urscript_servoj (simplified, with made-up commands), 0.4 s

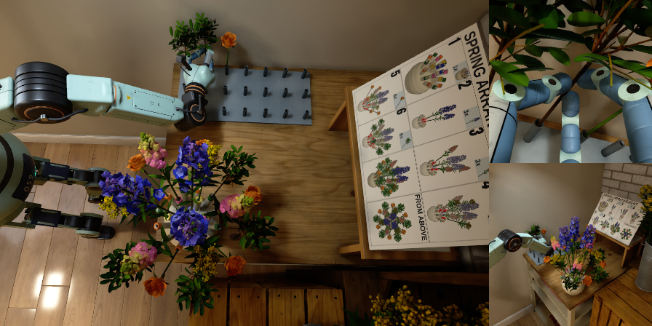R joints -12 55 68 -84 -70 137, 613 378 128, 12 99 -12, 99 -12 -1, 9, tips 0 -7 144, 12 8 147, -14 8 146. Torso joints 204. Base. Camera 709 -271 955, 4 32 -95, 100 1 4
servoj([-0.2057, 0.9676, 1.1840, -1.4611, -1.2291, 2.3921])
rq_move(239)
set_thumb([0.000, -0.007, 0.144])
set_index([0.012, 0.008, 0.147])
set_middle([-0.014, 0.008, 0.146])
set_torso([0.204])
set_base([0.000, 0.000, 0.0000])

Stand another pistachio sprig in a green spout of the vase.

servoj([-0.1705, 0.9152, 1.2041, -1.4632, -1.2135, 2.3928])
rq_move(255)
set_thumb([0.000, 0.000, 0.140])
set_index([0.008, 0.001, 0.143])
set_middle([-0.013, 0.003, 0.145])
set_base([0.000, 0.000, 0.0001])
